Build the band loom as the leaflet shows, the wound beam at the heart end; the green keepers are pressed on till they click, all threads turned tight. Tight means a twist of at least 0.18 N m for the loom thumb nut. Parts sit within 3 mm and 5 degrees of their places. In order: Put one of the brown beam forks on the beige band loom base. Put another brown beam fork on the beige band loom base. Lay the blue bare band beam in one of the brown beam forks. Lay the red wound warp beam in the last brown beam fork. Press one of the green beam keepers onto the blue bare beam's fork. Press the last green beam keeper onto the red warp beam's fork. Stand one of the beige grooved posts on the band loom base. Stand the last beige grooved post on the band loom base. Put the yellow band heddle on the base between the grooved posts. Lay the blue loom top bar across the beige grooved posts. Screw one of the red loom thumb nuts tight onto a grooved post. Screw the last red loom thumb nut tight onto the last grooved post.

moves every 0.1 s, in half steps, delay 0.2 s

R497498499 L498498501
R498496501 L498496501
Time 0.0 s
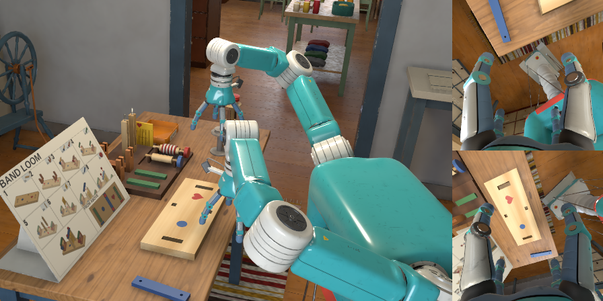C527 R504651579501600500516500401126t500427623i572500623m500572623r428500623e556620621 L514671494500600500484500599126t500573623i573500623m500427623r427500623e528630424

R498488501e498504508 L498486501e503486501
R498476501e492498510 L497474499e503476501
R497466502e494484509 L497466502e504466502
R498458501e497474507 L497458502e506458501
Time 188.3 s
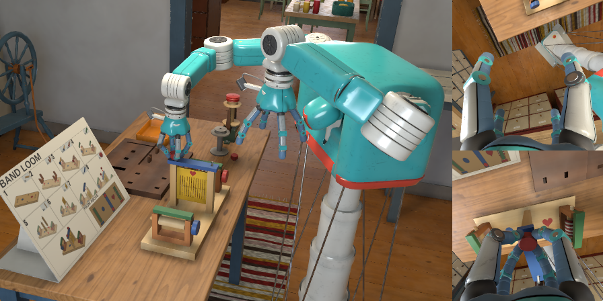C527 R473679585500600500596500526021t500483621i518500621m500517622r484500622e499619651 L532621500500600500478500598126t500573623i573500623m500427623r427500623e576586448

R496500500498610500500t500527480m500462467r538500467
R496500502500610500500
R496500502500610500500
R496500500500610500500
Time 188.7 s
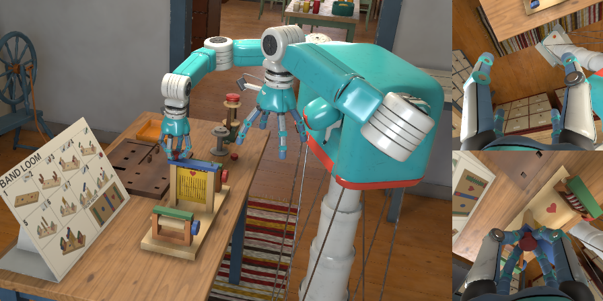C527 R473679585500600500592500460020t500483621i517500621m500517621r484500621e499620651 L532621500500600500478500598126t500573623i573500623m500427623r427500623e576586448

R498500500498612500500t500528480i462500468m500461466r538500466e501502506
R498500500498610500500
R496500502500610500500
R496500500500610500500e500500504
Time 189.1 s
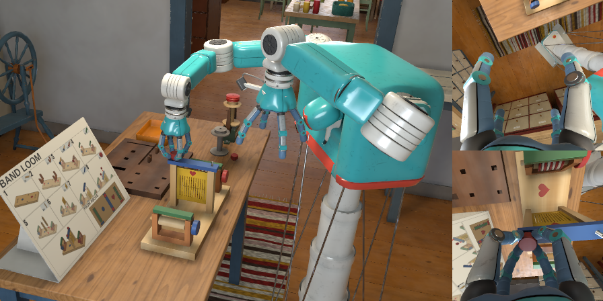C527 R473679585500600500532500405020t500483621i517500621m500517621r484500621e500621651 L532621500500600500478500598126t500573623i573500623m500427623r427500623e576586448

R496500500500610500500
R496500500500610500500
R496500500498612500500
R498500502498610500500
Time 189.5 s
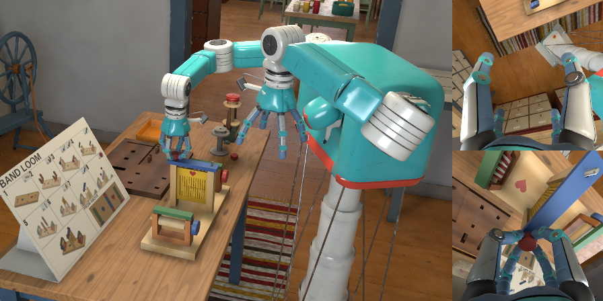C527 R473679585500600500462500408020t500483621i517500621m500517621r484500621e500622651 L532621500500600500478500598126t500573623i573500623m500427623r427500623e576586448

R498500502500610500500e501500508
R496500500500610500500
R496500500500612500500
R496500502500608500500
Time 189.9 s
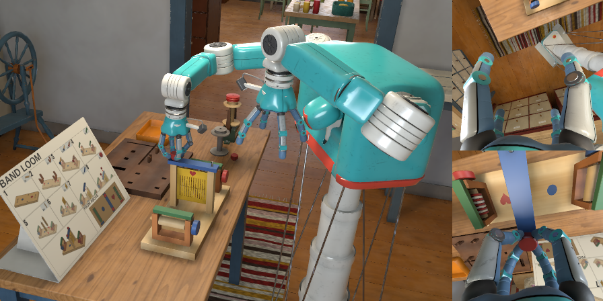C527 R473680585501600500403501475020t500483621i517500621m500517621r484500621e500623651 L532621500500600500478500598126t500573623i573500623m500427623r427500623e576586448

R496500502500588500500
R496500500500566500500
R496500500500548502500e498494504
R496500502500534502500
